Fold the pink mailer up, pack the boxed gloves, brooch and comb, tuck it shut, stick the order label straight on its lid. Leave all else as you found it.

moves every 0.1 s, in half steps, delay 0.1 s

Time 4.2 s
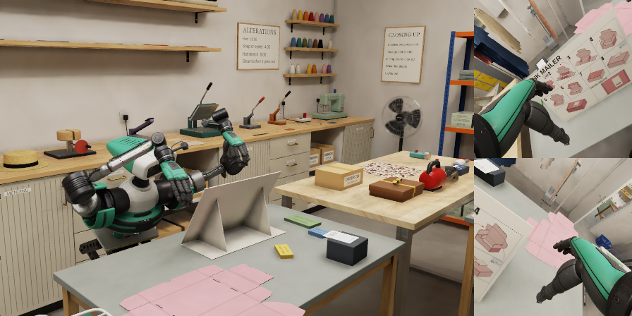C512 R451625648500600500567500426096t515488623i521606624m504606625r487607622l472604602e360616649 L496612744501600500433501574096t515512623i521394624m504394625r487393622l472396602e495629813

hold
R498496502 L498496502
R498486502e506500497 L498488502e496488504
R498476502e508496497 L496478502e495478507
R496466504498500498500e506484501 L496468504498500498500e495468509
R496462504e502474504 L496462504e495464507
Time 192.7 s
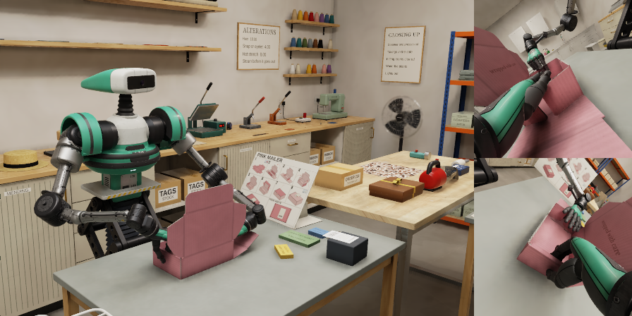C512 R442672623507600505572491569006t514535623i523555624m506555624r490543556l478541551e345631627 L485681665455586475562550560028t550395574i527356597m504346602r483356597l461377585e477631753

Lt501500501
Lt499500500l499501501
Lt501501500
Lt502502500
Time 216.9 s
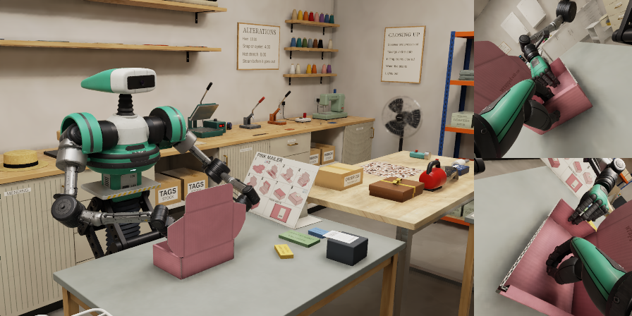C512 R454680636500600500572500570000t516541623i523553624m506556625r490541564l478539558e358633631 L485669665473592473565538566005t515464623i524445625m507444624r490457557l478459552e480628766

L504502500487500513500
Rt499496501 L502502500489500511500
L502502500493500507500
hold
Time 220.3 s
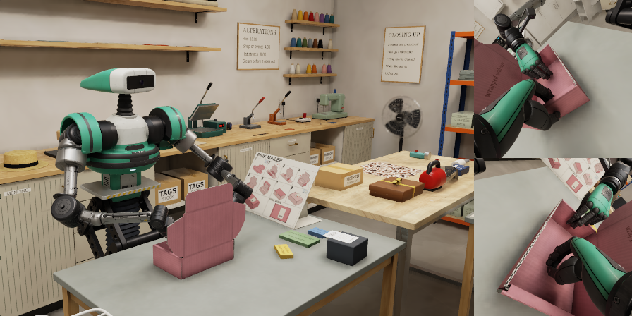C512 R454680636501600500571499570000t515541623i523553624m506556625r490541565l478539558e358633631 L484671665495600492570509570005t515466623i523446625m506445624r490457554l478458551e483625762

R498520498 L504532504
hold
hold
L502524504506500503500t500496499i500502499m500501499r500500501
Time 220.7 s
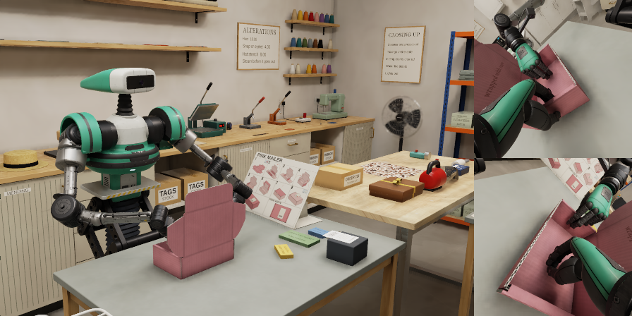C512 R454680636501600500571499570000t515541623i523553624m506556625r490541565l478539558e358633631 L484672664495600491571509570005t515466623i523446625m506445624r490457554l478458551e483625762

L502518504508500501500t500499500i500501500m500501500
L502512504508500501500t500501500i500499500m500499500
L502506504508500499500t500502500i500499500m500498500
L502498502508500499500t500503500i500498500m500498500
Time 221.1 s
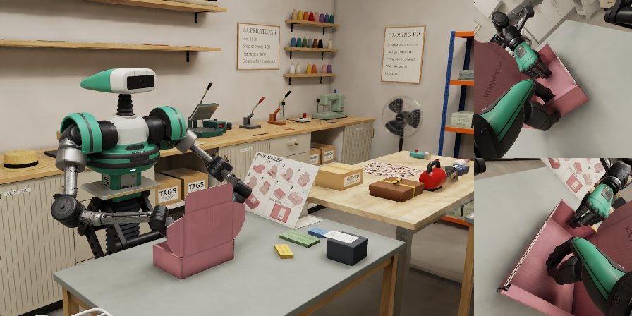C512 R454680636501600500571499570000t515541623i523553624m506556625r490541565l478539558e358634631 L485672665497600494571507570008t515467623i524444626m507444624r490456554l478458551e483625762

R498516498 L502490500506500499500t500503500i499498500m500498500
R498500500 L502476500504500500500t500508501i500488500m500489500r500502504l501502502
R498476502500498502500 L502462498504500498500i500486499m500487500l500501502e514482499
R500436502 L500448498504500498500t500504501i500491500m500492501r500502507l500501504
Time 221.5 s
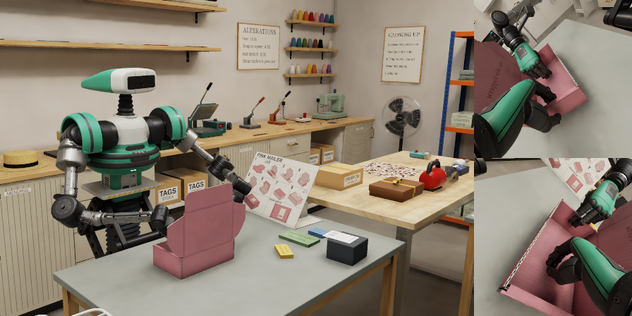C512 R454679636500600500571500571002t515539624i524555625m506556625r490541565l478539558e358633631 L485668665498600498571503571022t515473624i523436626m507436624r490458557l478459552e484624761

R500404500t500498500i500501500r500500501l501500501 L498438498504500498500i500498500r500500504l500501503
R498398500 L498432500r500500502l501502504
R500408500 L500436500r500500502l501501503
R500444500 L500462500i500501500l501501503
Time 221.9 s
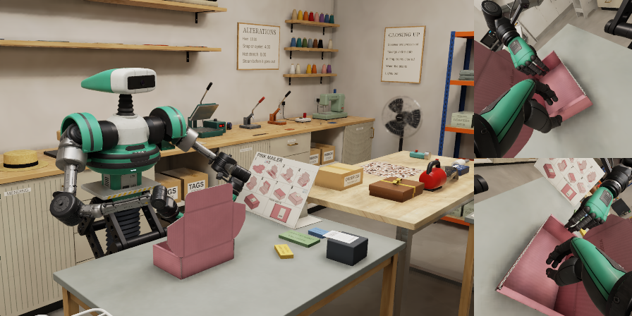C512 R454660636500600500570500571005t514537624i524556625m506556625r490541566l479539559e358630627 L485655665500600500571500571030t515475625i523431626m507431625r490459562l478461556e487620761

L500488500r500500502
Lr500500502l500500502
hold
hold
Lr500501501
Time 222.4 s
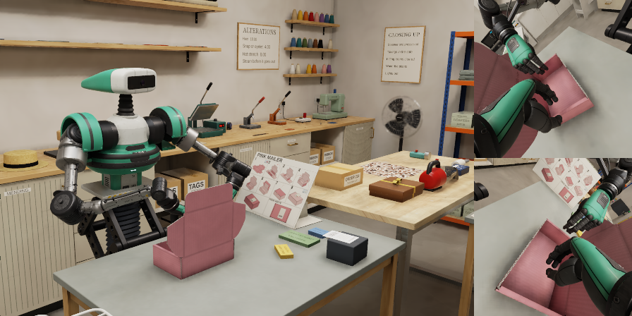C512 R454656636500600500570500571005t514536624i524557625m506556625r490541566l479539559e359628625 L485652665500600500571500571029t515475625i523431626m507431625r490459565l478461560e488618760

L498500500
R500502502
hold
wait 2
R493498495502502500500 L516500519502528498500t500505500i500495500m500495500
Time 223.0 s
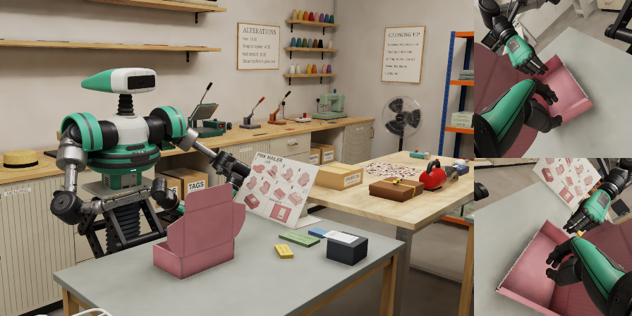C512 R454656636500600500570500571005t514536624i524557625m506556625r490541566l479539559e359628625 L485652665500600500571500571029t515475625i523431626m507431625r490460566l478461560e488618760

R487496489502502498500 L532500537504558496500t500511500i500489500m500490500
R485496487 L540498543506570495500t500515500i500485500m500485500
R483498488500502500500 L540500543506572495500t500517500i500483500m500483500
R483498488 L540498545506572495500t500517500i500483500m500483500
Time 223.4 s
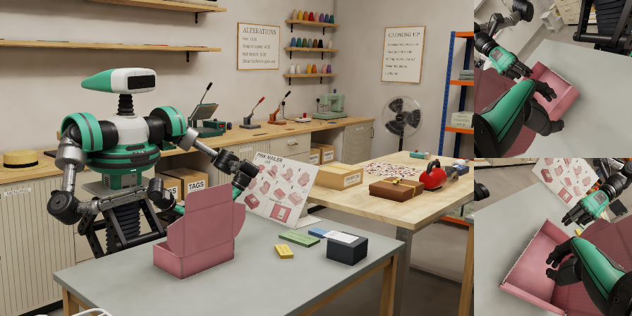C512 R452655635501600501571499570005t514536624i524557625m506556625r490541566l479539559e357628625 L491652672503600502592496539055t515488625i523418626m507418626r490460566l478461560e490616757

R483498488502502498500 L538498545508574495500t500517500i500483500m500483500e518464472
R485496487502502498500 L538498545507572493500t500516498i500486499m500485500e524448480
R483498488 L540498547505572493500i500492498e525442490
R483498486500502500500 L540498547506572495500e523440492
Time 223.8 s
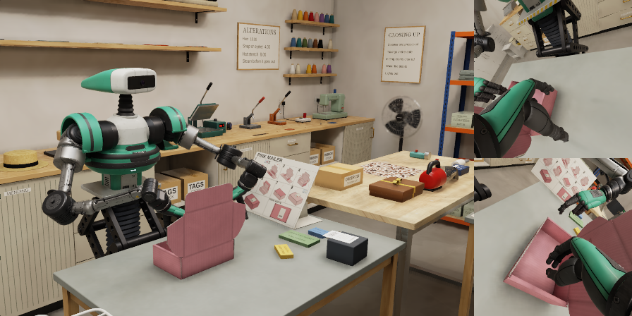C512 R448655632502600502572497569005t514536624i524557625m506556625r490541566l479539559e353628624 L499652681509600503599491488096t515509624i524397625m507396626r490460566l478461560e494608751

R483498488502502500500 L540500547508570495500e520442494
R485496489502502498500 L540500543508560495500i500499500e516448499
R485496487 L537500537506542495500e511464505
R483498488500502500500 L535500527504508498500e505484508
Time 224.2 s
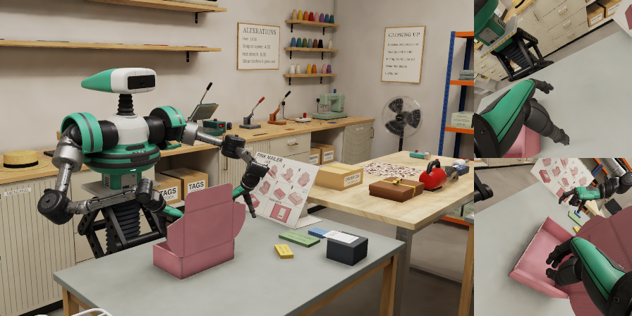C512 R445654629503600503573496568005t514536624i524557625m506556625r490541566l479539559e350627624 L508652690514599502582490444096t515512623i524394624m507394626r490460566l478461560e498597751

R483496488500502500500 L534500515502474500500e501496508
R485496487502502500500 L533500507502448500500e501500508
R485496487502502498500 L531502505502434498500
R483498488 L530502503500428498500
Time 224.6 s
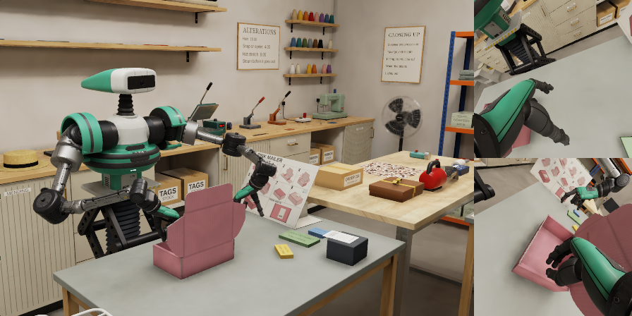C512 R442653626503600503574495567005t514536624i524557625m506556625r490541566l479539559e346627623 L515652693513599506592490463096t515512623i524394624m507394626r490460566l478461560e498595752

R483496488500502500500 L530502503500428500500
R485496487502502500500 L530500503500428500500
R485496487502502500500 L532500503500428498500
R483498488502502498500 L530502503498430498500
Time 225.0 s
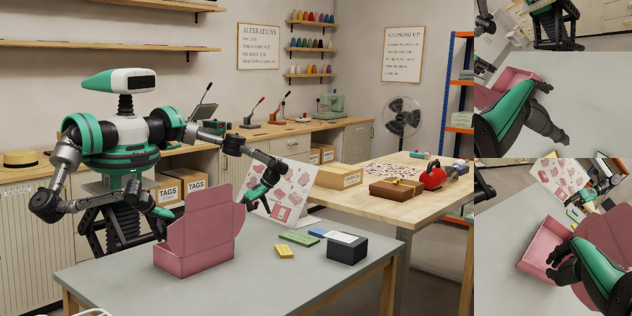C512 R438653624504600504575494566005t514536624i524557625m506556625r490541566l479539559e343626623 L521653694508599513598490515096t515512623i524394624m507394626r490460566l478461560e498596756

R483496488500502498500 L530502503498430498500e499494538
R483496488500502500500 L530502503500430498500
R485496487500502500500 L532500503500430498500
R485498489502502498500 L531502505500430498500
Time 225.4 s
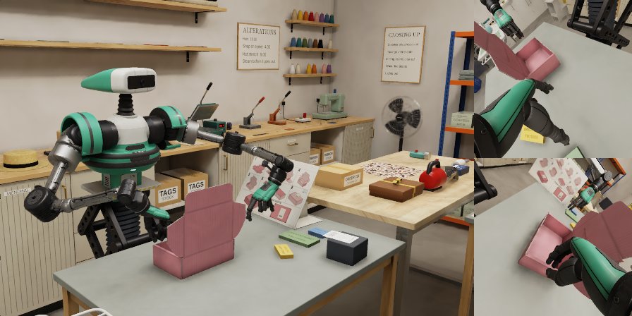C512 R435652621505600504576494565005t514536624i524557625m506556625r490541566l479539559e339625623 L527653695501599515578489561096t515512623i524394624m507394626r490460566l478461560e498595763

R485496487502502498500 L531500505498428498500
R483496488 L531502505498428498500
R483498488500502500500 L531502505498430500500
R483498490502502500500 L531502505500430500500
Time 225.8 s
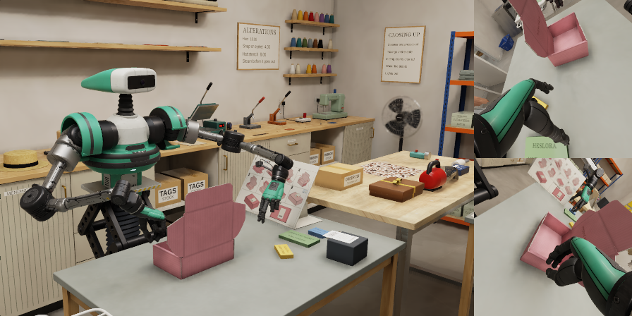C512 R431652619506600505577492564005t514536624i524557625m506556625r490541566l479539559e335624623 L534653695494599513537490592096t515512623i524394624m507394626r490460566l478461560e497595773

R483496488502504498500 L531502505500428498500e492482543
R483496486 L531500505498428496500
R485496487 L529500507496430496500
R485496487500502500500 L529500507494430497500
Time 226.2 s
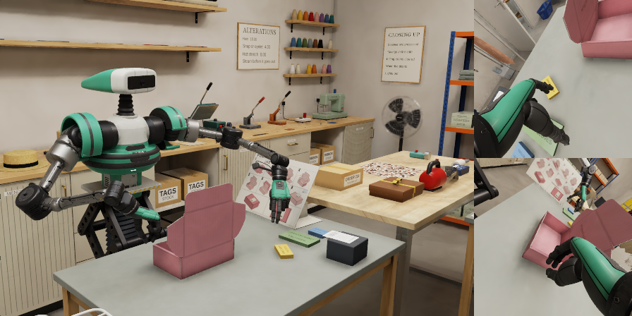C512 R428651616508600506578491562005t514536624i524557625m506556625r490541566l479539559e332623623 L540654696489599508487490599096t515512623i524394624m507394626r490460566l478461560e495592781

R483498488 L529502505494430497500
R483498488502502500500 L529502505494430499500
R485496487502502498500 L527502506494428499500
R485496487 L526500504496428496500
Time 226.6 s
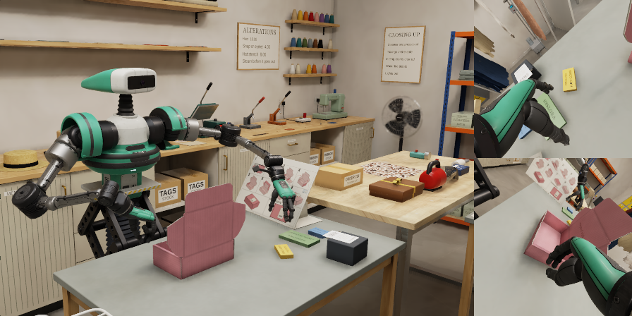C512 R425650613508599506579490561005t514536624i524557625m506556625r490541566l479539559e329622623 L546654697488599498440495580096t515512623i524394624m507394626r490460566l478461560e493590787

R483496488500502498500 L526502504496430496500
R483498488502502500500 L528502503496430496500
R485498487502502500500 L529502505496428496500
R485496487 L528502503496428496500e510508473
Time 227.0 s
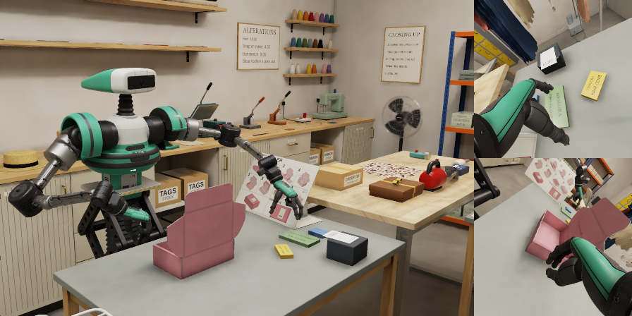C512 R421650611509599507579489560005t514536624i524557625m506556625r490541566l479539559e326621623 L552654698494599489408498540096t515512623i524394624m507394626r490460566l478461560e493590788

R485496487500502498500 L528502503496428496500
R483496486 L528500503496428496500
R483498488502502500500 L526502504496426498500
R485496487502502500500 L526502504496428498500
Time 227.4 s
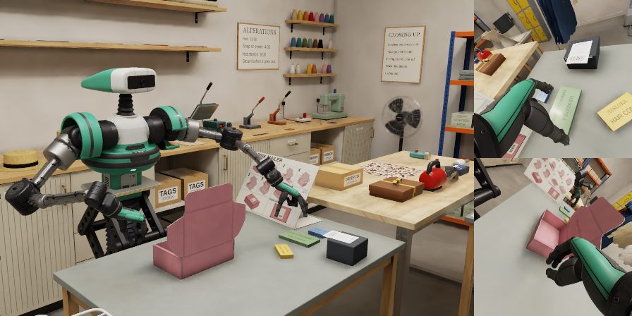C512 R418649608510599507580488559005t514536624i524557625m506556625r490541566l479539559e323619624 L559655699502599484401501489096t515512623i524394624m507394626r490460566l478461560e495593781

R485496487 L526502504498428498500
R483498488500502498500 L526506504498430496500
R483496488502504498500 L524514502498436496500e508514429
R483496488 L516540501498452498500
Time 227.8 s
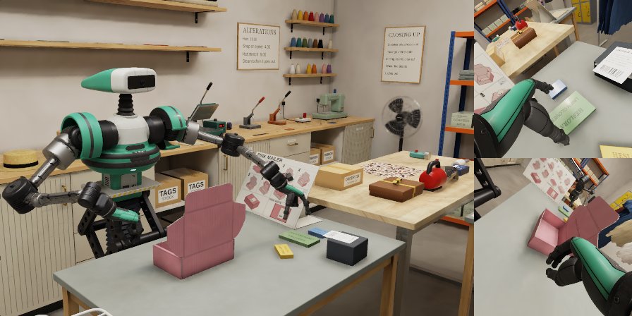C512 R415648605511599507581486557005t514536624i524557625m506556625r490541566l479539559e320618624 L565656699512598484418501442096t515512623i524394624m507394626r490460566l478461560e497598769

R485496487 L510558501498470500500
L504548502500486500500
hold
hold
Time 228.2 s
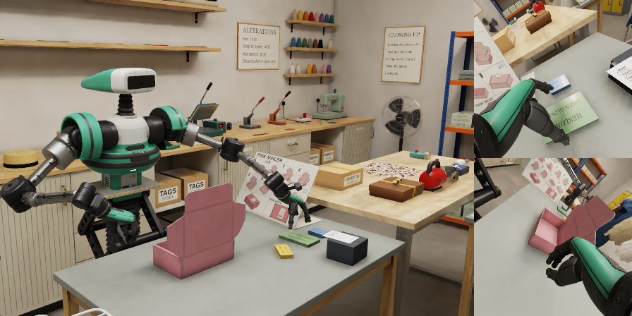C512 R412648603512599508581486557005t514536624i524557625m506556625r490541566l479539559e319617625 L567665699515598486431500427096t515512623i524394624m507394626r490460566l478461560e496602759

R498500500
hold
hold
hold
hold
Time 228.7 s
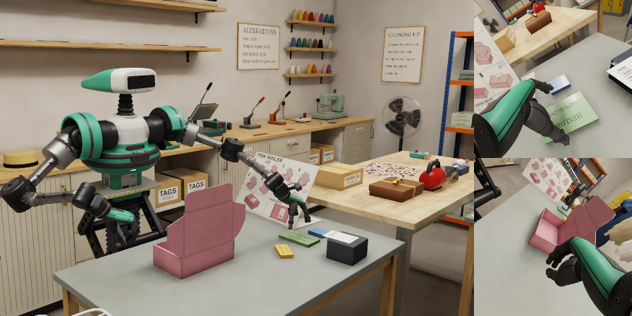C512 R412648603512599508581486557005t514536624i524557625m506556625r490541566l479539559e319617625 L567665699515598486431500428096t515512623i524394624m507394626r490460566l478461560e496602759

hold
L500522500
L500544500
R500500498 L498550500
L500542500
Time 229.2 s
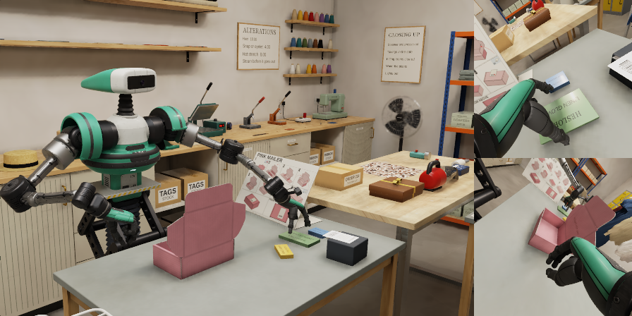C512 R412648603512599508581486557005t514536624i524557625m506556625r490541566l479539559e319617625 L567671699515598486431500428096t515512623i524394624m507394626r490460566l478461560e496604758

L500536500
L498530500
L500518500
L500506500
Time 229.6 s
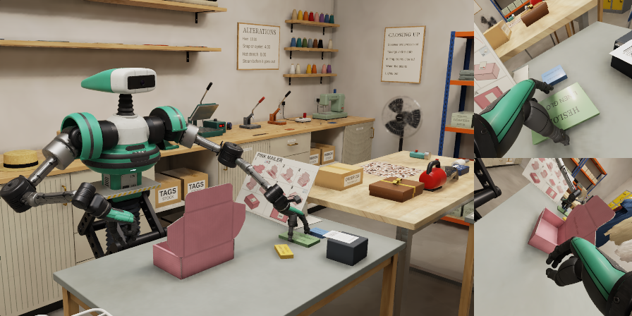C512 R412648603512599508581486557005t514536624i524557625m506556625r490541566l479539559e319617625 L567678699515598486431500428096t515512623i524394624m507394626r490460566l478461560e494607755

hold
hold
L500498500
hold
L500496500
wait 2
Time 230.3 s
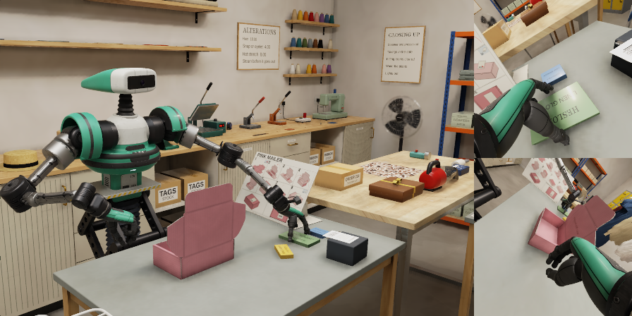C512 R412648603512599508581486557005t514536624i524557625m506556625r490541566l479539559e319617625 L567678699515598486431500428096t515512623i524394624m507394626r490460566l478461560e494607755

hold
L500500500t500490501i500505501m499504499
L500502500
Lt500492501i500505501m500504500
L500502500t500494500i500505500m500506500
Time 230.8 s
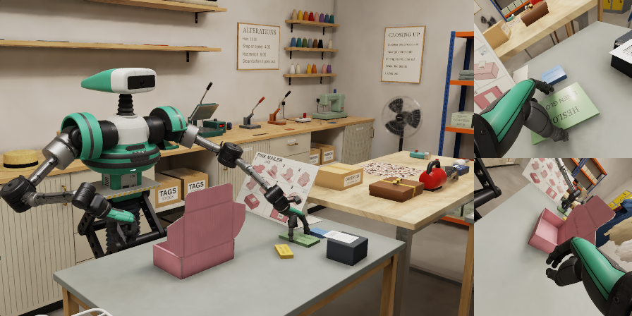C512 R412648603512599508581486557005t514536624i524557625m506556625r490541566l479539559e319617625 L567678699515598486431500428091t515504624i523399625m506398625r490460566l478461560e494607755

L500502500t500494500i500505500
L500502500t500494500i500504500m500505500
Lt500497500i500501500m500501500
Lt500492501i500503501m500504501r500500499l500500499
